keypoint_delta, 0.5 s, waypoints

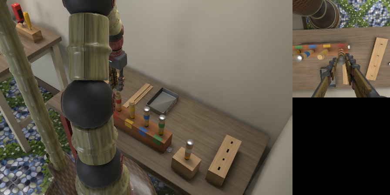R -120 822 873, 0 100 0, -82 0 58, 25. Camera 1871, 1 72 70, 100 -1 0

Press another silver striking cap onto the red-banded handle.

R500525499480499515520499486
